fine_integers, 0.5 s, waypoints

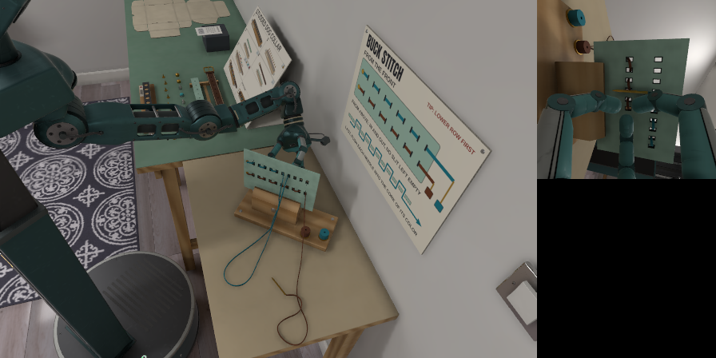R 429 -414 147, -86 -46 -21, -40 38 83, 16, tips 0 -16 136, 14 8 137, -14 8 137. Base. Camera -194 -753 889, 56 37 -74, 59 -81 4
42949,-41403,14715,12259,-13088,-3740,1639,0,-1638,13647,1440,831,13681,-1426,823,13652,0,0,0

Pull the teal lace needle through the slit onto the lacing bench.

39290,-43779,16403,11555,-13845,-4703,1626,0,-1635,13653,1451,838,13741,-1436,787,13658,-3,0,-4
